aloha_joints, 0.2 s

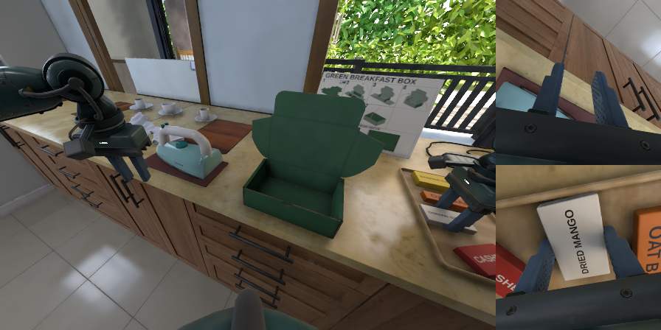R joints 102 88 -97 100 -89 96 -56, 375 -495 921, -1 0 -100, 93 -37 -1, 54. L joints 118 60 -100 112 -75 95 -130, 417 264 1017, 8 0 -100, 2 100 0, 32. Torso joints 323. Base. Head 0 36. Camera 117 0 1266, 81 0 -59, 0 -100 0
[2.065, 1.044, -1.748, 1.955, -1.312, 1.658, -2.260, 0.29, 1.786, 1.535, -1.693, 1.747, -1.545, 1.671, -0.978, 0.49, 0.323, 0.000, 0.000, 0.000, 0.002, 0.628]

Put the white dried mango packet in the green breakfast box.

[2.065, 1.044, -1.748, 1.956, -1.312, 1.657, -2.261, 0.29, 1.804, 1.526, -1.666, 1.741, -1.535, 1.714, -0.974, 0.47, 0.323, 0.000, 0.000, 0.000, 0.003, 0.628]
